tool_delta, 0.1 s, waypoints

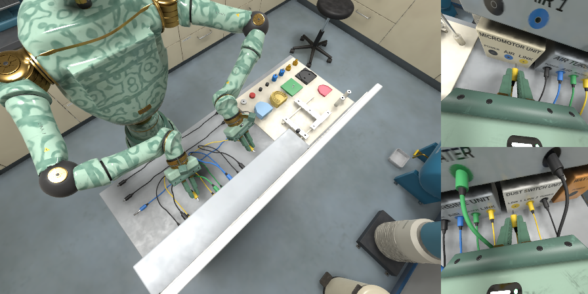R -64 756 168, 37 68 -63, -78 -15 -61, 12. L 148 763 356, 52 69 -50, -69 0 -72, 12. Base. Camera 855, 4 91 42, 100 -4 0

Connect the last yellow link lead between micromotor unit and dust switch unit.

R481507552505501496488 L483521543495500503488 B500500500
